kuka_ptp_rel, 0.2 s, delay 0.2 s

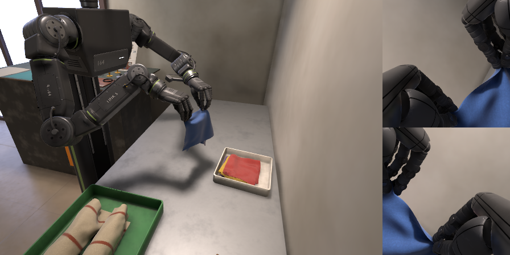R joints 18 24 -34 129 -3 -78 40, 504 -94 1071, 39 8 -92, 92 7 39, 0, tips 13 33 105, 19 40 105, 3 42 105, -10 38 102, -24 40 92. L joints 48 34 -65 117 16 -59 52, 523 0 1072, 33 -23 -92, -81 43 -40, 0, tips 10 -34 104, 17 -44 106, 3 -46 105, -11 -38 102, -24 -40 92. Torso joints 851. Base. Camera 774 -691 1383, -34 81 -48, 91 40 3

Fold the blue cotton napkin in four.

R: PTP_REL {A1 -0.06, A2 0.12, A3 0.12, A4 0.00, A5 0.14, A6 0.12, A7 0.01}
L: PTP_REL {A1 0.05, A2 -0.16, A3 -0.04, A4 -0.10, A5 -0.03, A6 -0.09, A7 -0.02}
SET_base({forward -9.2, left 53.8, turn_left -5.28})
